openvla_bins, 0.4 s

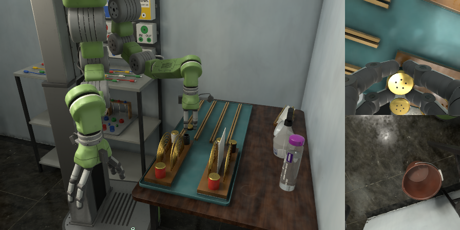R -206 197 820, 0 89 45, 61 -36 70, 126, tips 18 -74 147, 18 74 147, -18 74 147, -18 -74 147. L 73 46 1229, 1 90 45, -3 45 -89, 3, tips 19 7 146, 18 -12 146, -18 -16 146, -18 12 146. Base. Camera 698, -1 -89 -45

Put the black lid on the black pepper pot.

128 128 128 128 128 128 255 128 128 128 128 128 128 128 128 128 128 128 128 100 133 128 129 174 151 0 128 128 128 128 128 128 128 128 128 128 128 128 128 128 128
